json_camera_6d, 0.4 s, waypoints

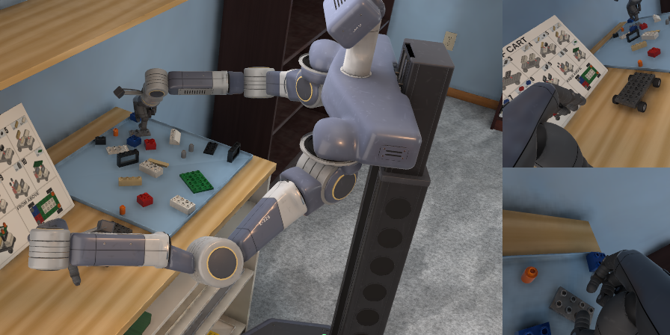R -348 -131 2130, -12 83 55, -34 -55 76, 13, tips 17 27 106, 18 67 108, 6 43 75, -10 40 67, -21 39 60. L -371 181 1380, 2 62 78, 42 70 -57, 96, tips 15 12 123, 21 -106 124, 4 -106 125, -13 -107 122, -28 -104 102. Base. Camera 1098, 11 -84 -53
{"right": {"position": [-0.348, -0.131, 2.130], "rotation": [-0.933, 0.091, -0.348, -0.338, -0.554, 0.761], "gripper": 0.013, "thumb": [0.017, 0.027, 0.106], "index": [0.018, 0.067, 0.108], "middle": [0.006, 0.043, 0.075], "ring": [-0.010, 0.040, 0.067], "little": [-0.021, 0.039, 0.060]}, "left": {"position": [-0.371, 0.181, 1.380], "rotation": [0.907, -0.341, 0.247, 0.421, 0.705, -0.571], "gripper": 0.096, "thumb": [0.015, 0.012, 0.123], "index": [0.021, -0.106, 0.124], "middle": [0.004, -0.106, 0.125], "ring": [-0.013, -0.107, 0.122], "little": [-0.028, -0.104, 0.102]}, "base": [0.000, 0.000, 0.000]}

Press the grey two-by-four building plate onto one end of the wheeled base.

{"right": {"position": [-0.348, -0.122, 2.137], "rotation": [-0.936, 0.089, -0.340, -0.328, -0.565, 0.757], "gripper": 0.013, "thumb": [0.017, 0.027, 0.107], "index": [0.017, 0.067, 0.107], "middle": [0.006, 0.043, 0.075], "ring": [-0.010, 0.040, 0.067], "little": [-0.021, 0.040, 0.060]}, "left": {"position": [-0.371, 0.181, 1.380], "rotation": [0.907, -0.342, 0.246, 0.421, 0.705, -0.571], "gripper": 0.096, "thumb": [0.015, 0.012, 0.123], "index": [0.021, -0.106, 0.124], "middle": [0.004, -0.106, 0.125], "ring": [-0.013, -0.107, 0.122], "little": [-0.028, -0.104, 0.102]}, "base": [0.000, 0.000, 0.000]}
